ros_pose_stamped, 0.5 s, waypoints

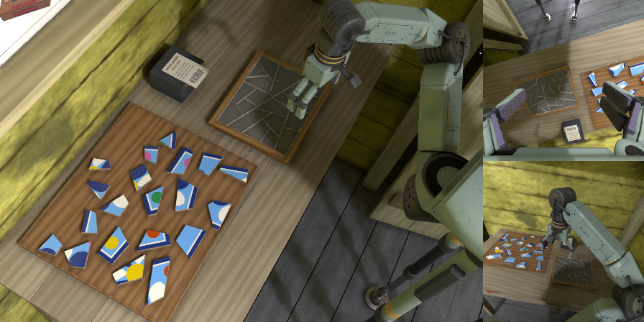R 569 73 297, 0 0 -100, 0 100 0, 120. Base. Camera 239 753 1267, 29 -39 -87, -70 -71 9
pose: {position: {x: 0.5691, y: 0.0734, z: 0.2973}, orientation: {x: 0.000, y: 1.000, z: 0.001, w: 0.000}}
gripper: {position: 0.1199}
base: {forward: 0.0000, left: 0.0000, turn_left: 0.000}

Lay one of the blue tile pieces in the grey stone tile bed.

pose: {position: {x: 0.5693, y: 0.0737, z: 0.2972}, orientation: {x: 0.000, y: 1.000, z: 0.000, w: 0.000}}
gripper: {position: 0.1200}
base: {forward: 0.0202, left: 0.0808, turn_left: 0.001}
